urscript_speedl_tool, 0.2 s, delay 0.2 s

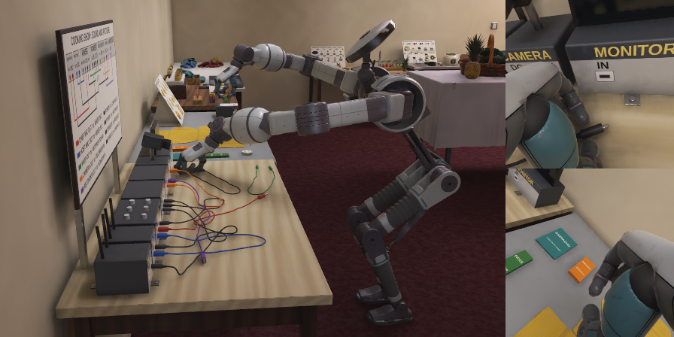R -140 474 2682, 0 100 1, -89 0 -45, 4, tips 24 41 134, 26 76 136, 8 54 93. L -273 704 2148, -19 94 28, 84 0 54, 13, tips 24 -35 133, 26 -82 135, 9 -55 93. Base. Camera 702, 0 30 95, 100 0 0

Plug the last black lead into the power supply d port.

speedl(in_tool([0.000, 0.000, 0.000, 0.00, 0.00, 0.00]), a=5) # right
rq_move(246) # right
set_thumb([0.000, 0.000, 0.000]) # right
set_index([0.000, 0.000, 0.000]) # right
set_middle([0.000, 0.000, 0.000]) # right
speedl(in_tool([0.000, 0.000, 0.000, 0.00, 0.00, 0.00]), a=5) # left
rq_move(241) # left
set_thumb([0.000, -0.015, 0.000]) # left
set_index([0.000, 0.015, 0.000]) # left
set_middle([0.000, 0.000, 0.000]) # left
set_base([0.000, 0.000, 0.00])
